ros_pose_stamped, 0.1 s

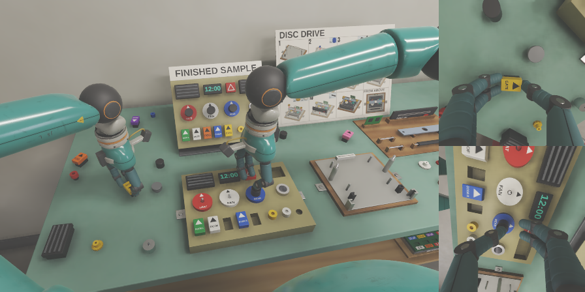R 432 -5 871, 0 0 -100, 96 26 -1, 21, tips 0 -18 144, 12 20 147, -12 20 147. L 500 282 830, 0 0 -100, -84 -55 0, 29, tips 0 22 145, 12 -24 146, -12 -24 146. Base. Camera 69 153 1319, 73 -16 -67, -20 -98 1
right_pose: {position: {x: 0.4321, y: -0.0048, z: 0.8714}, orientation: {x: -0.607, y: -0.795, z: 0.003, w: 0.001}}
right_gripper: {position: 0.0211}
right_thumb: {thumb_x: 0.0000, thumb_y: -0.0182, thumb_z: 0.1439}
right_index: {index_x: 0.0115, index_y: 0.0198, index_z: 0.1468}
right_middle: {middle_x: -0.0115, middle_y: 0.0202, middle_z: 0.1470}
left_pose: {position: {x: 0.4996, y: 0.2819, z: 0.8302}, orientation: {x: 0.880, y: -0.476, z: 0.002, w: 0.000}}
left_gripper: {position: 0.0294}
left_thumb: {thumb_x: 0.0000, thumb_y: 0.0224, thumb_z: 0.1451}
left_index: {index_x: 0.0115, index_y: -0.0240, index_z: 0.1465}
left_middle: {middle_x: -0.0115, middle_y: -0.0242, middle_z: 0.1460}
base: {forward: 0.0000, left: 0.0000, turn_left: 0.000}

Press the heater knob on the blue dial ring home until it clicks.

right_pose: {position: {x: 0.4310, y: -0.0056, z: 0.8550}, orientation: {x: -0.608, y: -0.794, z: 0.002, w: 0.000}}
right_gripper: {position: 0.0243}
right_thumb: {thumb_x: 0.0000, thumb_y: -0.0217, thumb_z: 0.1459}
right_index: {index_x: 0.0115, index_y: 0.0194, index_z: 0.1467}
right_middle: {middle_x: -0.0115, middle_y: 0.0200, middle_z: 0.1469}
left_pose: {position: {x: 0.5008, y: 0.2823, z: 0.8292}, orientation: {x: 0.880, y: -0.476, z: 0.001, w: 0.001}}
left_gripper: {position: 0.0145}
left_thumb: {thumb_x: 0.0000, thumb_y: 0.0125, thumb_z: 0.1421}
left_index: {index_x: 0.0115, index_y: -0.0173, index_z: 0.1448}
left_middle: {middle_x: -0.0115, middle_y: -0.0179, middle_z: 0.1447}
